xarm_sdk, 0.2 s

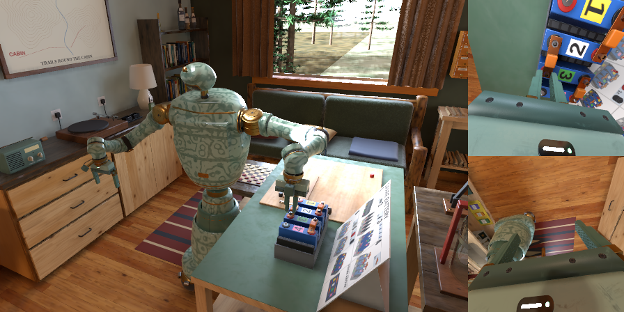R 376 -430 48, -9 -1 -100, 0 -100 1, 110. L 451 502 154, 0 -1 -100, 8 100 -1, 16. Base. Camera 1414 668 802, -85 -34 -41, -36 93 -2
right.set_servo_cartesian([376.2, -430.0, 48.3, 179.7, 5.3, 0.1])
right.set_gripper_position(850)
left.set_servo_cartesian([451.3, 501.5, 154.3, -179.7, 0.1, 175.5])
left.set_gripper_position(124)
base.move(0.0, 0.0, 0.0)

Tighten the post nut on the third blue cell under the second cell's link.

right.set_servo_cartesian([376.0, -430.1, 48.4, 179.7, 5.4, 0.0])
left.set_servo_cartesian([450.8, 501.5, 149.9, -179.7, 0.0, 193.5])
